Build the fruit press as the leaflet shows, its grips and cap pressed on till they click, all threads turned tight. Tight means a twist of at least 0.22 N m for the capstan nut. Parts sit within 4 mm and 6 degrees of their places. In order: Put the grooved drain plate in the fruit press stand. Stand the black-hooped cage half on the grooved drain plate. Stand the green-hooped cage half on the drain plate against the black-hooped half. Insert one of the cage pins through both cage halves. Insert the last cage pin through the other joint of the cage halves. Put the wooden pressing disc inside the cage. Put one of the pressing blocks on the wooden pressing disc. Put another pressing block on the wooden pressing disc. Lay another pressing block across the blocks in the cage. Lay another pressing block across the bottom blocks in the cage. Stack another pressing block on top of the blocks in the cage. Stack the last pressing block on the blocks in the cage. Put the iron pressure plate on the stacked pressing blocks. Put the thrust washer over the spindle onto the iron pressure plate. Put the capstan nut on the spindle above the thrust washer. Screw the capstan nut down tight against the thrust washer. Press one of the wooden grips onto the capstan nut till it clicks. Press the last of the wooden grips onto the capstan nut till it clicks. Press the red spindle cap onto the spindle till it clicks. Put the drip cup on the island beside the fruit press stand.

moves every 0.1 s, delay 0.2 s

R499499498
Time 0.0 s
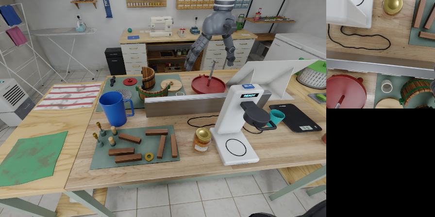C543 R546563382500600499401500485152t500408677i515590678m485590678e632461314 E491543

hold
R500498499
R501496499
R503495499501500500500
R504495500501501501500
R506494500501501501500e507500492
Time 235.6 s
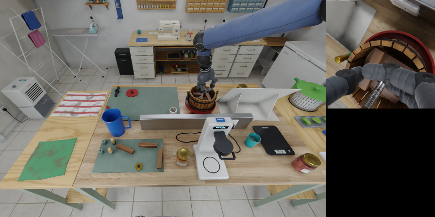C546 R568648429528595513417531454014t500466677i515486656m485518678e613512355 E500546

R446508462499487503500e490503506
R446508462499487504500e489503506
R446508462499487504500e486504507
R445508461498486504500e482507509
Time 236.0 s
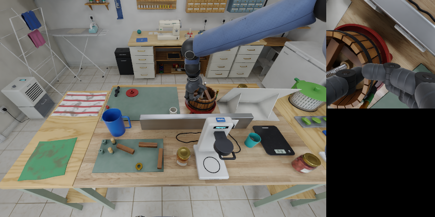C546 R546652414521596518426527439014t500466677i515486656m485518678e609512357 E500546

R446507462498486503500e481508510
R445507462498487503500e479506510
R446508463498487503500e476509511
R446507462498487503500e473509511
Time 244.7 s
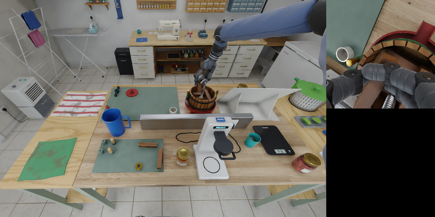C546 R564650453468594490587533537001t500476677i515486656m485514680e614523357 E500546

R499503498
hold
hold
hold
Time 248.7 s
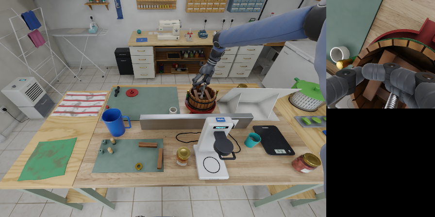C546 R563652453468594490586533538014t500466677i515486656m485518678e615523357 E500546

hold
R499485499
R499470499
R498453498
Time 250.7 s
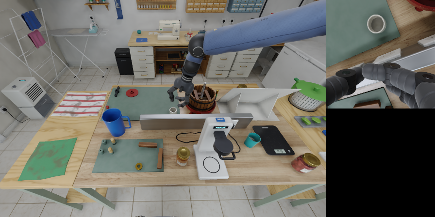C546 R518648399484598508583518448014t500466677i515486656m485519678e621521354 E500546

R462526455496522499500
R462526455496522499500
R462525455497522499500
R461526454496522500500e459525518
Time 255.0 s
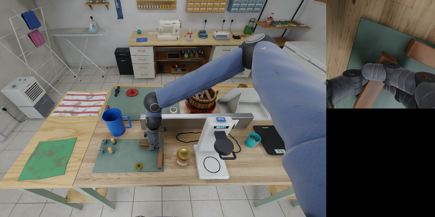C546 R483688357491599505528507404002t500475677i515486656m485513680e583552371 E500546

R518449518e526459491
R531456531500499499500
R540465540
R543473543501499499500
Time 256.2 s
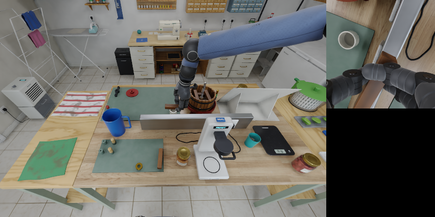C546 R528647402492599507531510405002t500475677i515486656m485513680e625522352 E500546

R543474544502499499500e512489489
R542474543e510492491
R544474543e508492492
R544474543e503492495
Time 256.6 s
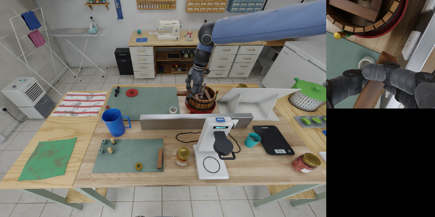C546 R547636421491599508532511406002t500475677i515486656m485513680e631517346 E500546

R542475542502499499500e500493498
R540477540e497496501
R537486538e494500504
R533497534e491506508
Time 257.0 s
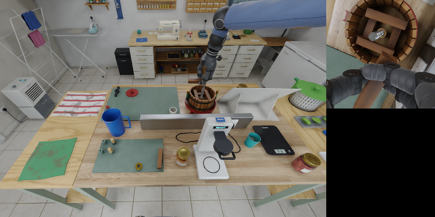C546 R566626440491599509533512406002t500475677i515486656m485513680e632513344 E500546

R526513527e492512509
R519527519502499499500
R511536510
R504537504
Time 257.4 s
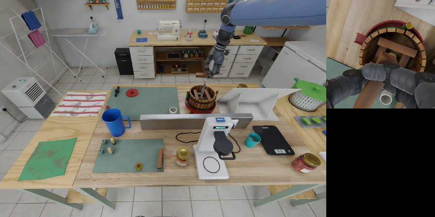C546 R579633453491599510534512407002t500475677i515486656m485513680e629516347 E500546

R500538499
R498535498
R498531498
R498525499
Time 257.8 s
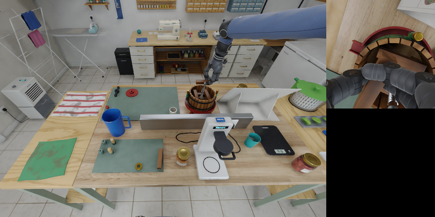C546 R579647454492599510534512407002t500475677i515486656m485513680e629526350 E500546

R498513499
hold
hold
hold
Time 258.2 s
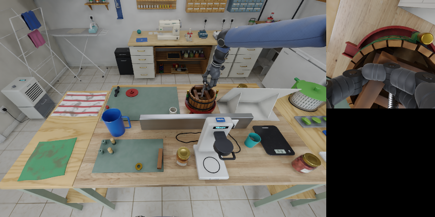C546 R579655454492599511534513407002t500475677i515486656m485513680e629530350 E500546

hold
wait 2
R498497498
R498497498
hold
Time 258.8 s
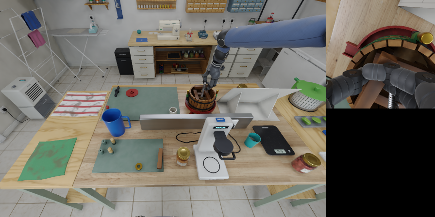C546 R579655454492599511534513407002t500475677i515486656m485513680e629530351 E500546

hold
R497501500500498499500
R496504502500496499500
R496508502500497499500
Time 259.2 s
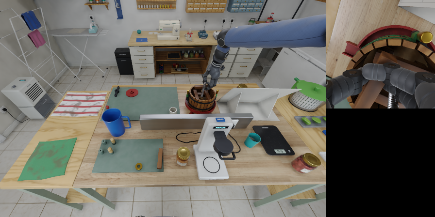C546 R579655454492599511535513407002t500475677i515486656m485513680e629530351 E500546

R497510500
R498510499
R499507498
hold
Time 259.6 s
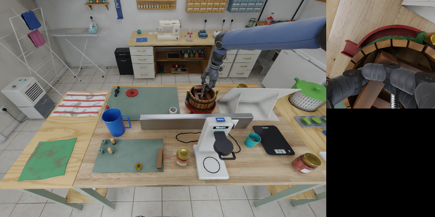C546 R578659455493599510537512408002t500475677i515486656m485513680e627532352 E500546

hold
R499498499
hold
Rt500490500m500505500
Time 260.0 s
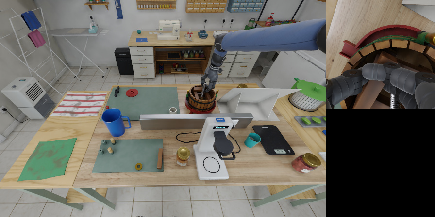C546 R578660455493599510537512408002t500475677i515486656m485513680e627533353 E500546

Rt500483499m500509500
Rt500479498m500512500
Rt500490499m500507500
Rt500501501m500499500
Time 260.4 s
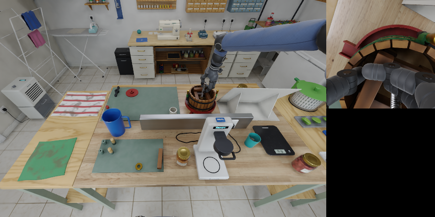C546 R578661454493599510537512408019t500462676i515486656m485520680e627533353 E500546

Rt500509502m500495500
Rt500508501
Rm500498499
hold
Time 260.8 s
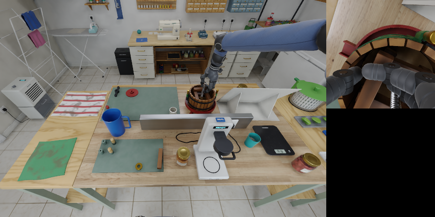C546 R578661455493599510537512408015t500465677i515486656m485519680e627533353 E500546

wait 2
R499487499
R500475499e497489500
R501470499e497485499
R501474498
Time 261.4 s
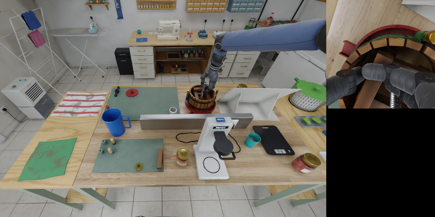C546 R578657455492599511537513408013t500467677i515486656m485518679e627530352 E500546

R500484498
hold
hold
hold
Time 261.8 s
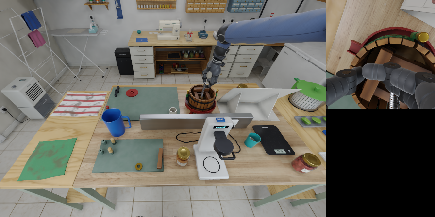C546 R579649455492599511537513408013t500467677i515486656m485518679e628526351 E500546

hold
R499484498
R499469498
R498453498
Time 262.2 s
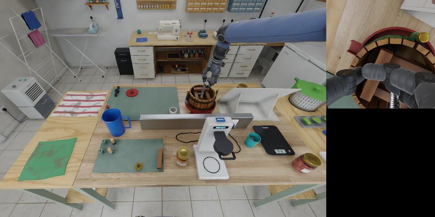C546 R579649454493599510537512408013t500467677i515486656m485518679e628525350 E500546

R496445495499501500500
R489442485499505500500
R481450473499510500500e504475489
R472471460499515500500e509484488
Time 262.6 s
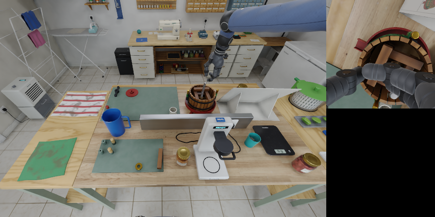C546 R578629453492599511536513407013t500467677i515486656m485518679e629514346 E500546

R467493451499518500500
R463510447499519500500
R463517448499520501500
R463520448498520501500e504512502
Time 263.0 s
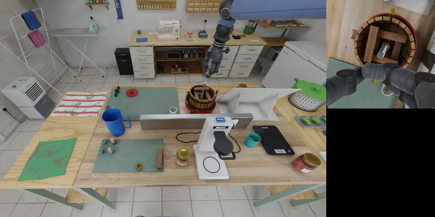C546 R565621434496599512511512401013t500467677i515486656m485518679e635510342 E500546

R463520447498519501500e500511504
R462519447499519502500e498510505
R462519447499520502500
R463519447498520501500
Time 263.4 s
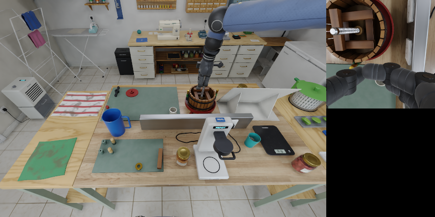C546 R550629412498599512482511402013t500467677i515486656m485518679e636514342 E500546

R463520447498519501500
R464519448499519502500e485512513
R464519449499519502500e481511515
R463518447499520502500e473505517
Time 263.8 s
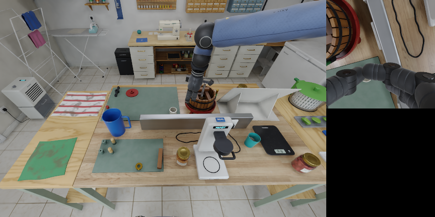C546 R535638391500599511455510411013t500467677i515486656m485518679e630518348 E500546

R463518448499520501500e466495518
R464518448499519501500e462498519
R464519447499519502500e462509520
R464519448499520502500e462515521
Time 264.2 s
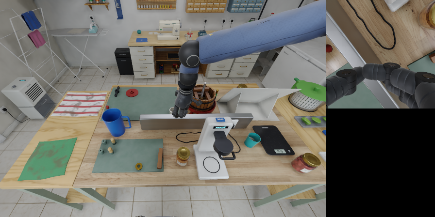C546 R522645372502599511434510426013t500467677i515486656m485518679e615517356 E500546

R465519449499520502500e458519521
R465521448499519502500e451521520
R466524451499518501500e451524520
R470533456499516501500e453533518
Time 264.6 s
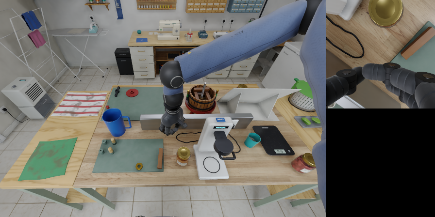C546 R507654350503599510415508448013t500467677i515486656m485518679e594524365 E500546

R474542463499514501500e456542515
R482548473499510501500
R489546485500506501500
R495538493
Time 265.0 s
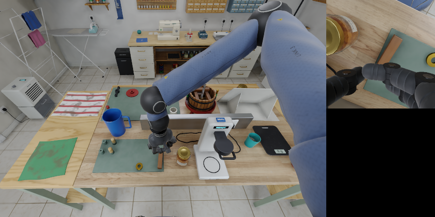C546 R496670333505600508406507468013t500467677i515486656m485518679e575540372 E500546

R499527496
R499513499
hold
hold
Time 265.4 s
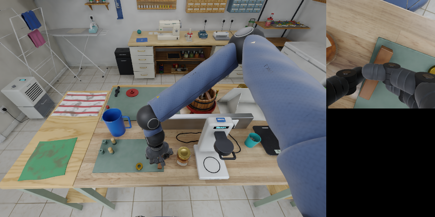C546 R494685330504600508404506471013t500467677i515486656m485518679e572552373 E500546

hold
R499509498500501500500
R499519498e500513500
R499521499500501500500e499515499
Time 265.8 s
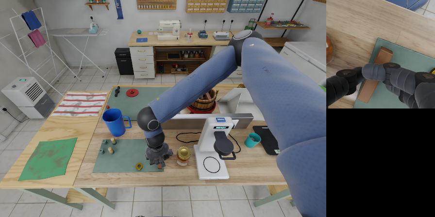C546 R494686330504600508404506471013t500467677i515486656m485518679e572554373 E500546

R498515500e502512500
R499509498e503510499
Re503502499
hold
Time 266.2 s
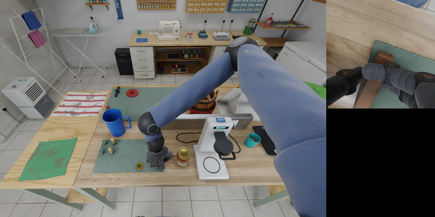C546 R494694330504600507404506473013t500467677i515486656m485518679e571558373 E500546

hold
hold
hold
Rt500509500m500492500
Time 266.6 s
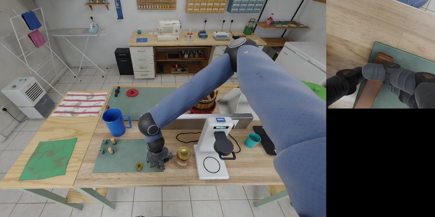C546 R494694330504600508404506473013t500467677i515486656m485518679e570559373 E500546

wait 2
Rt500505500m500495499
Rt500507499m500492497
Rt500510498m500490496
Rt500511497m500487494
Rt500512495m500485492
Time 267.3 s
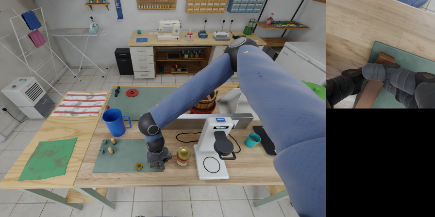C546 R494694330504600508404506473003t500474678i515486656m485514679e571559373 E500546

Rt500513494m500483491
hold
hold
hold
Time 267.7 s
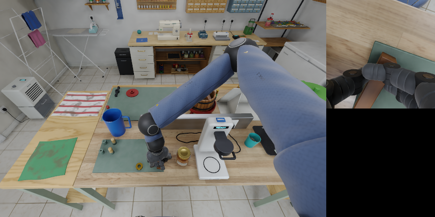C546 R494694330504600508404506473002t500476676i515486656m485514678e571559373 E500546

R499487499
R499473499
R500458500500501499500
R503451505500503499500
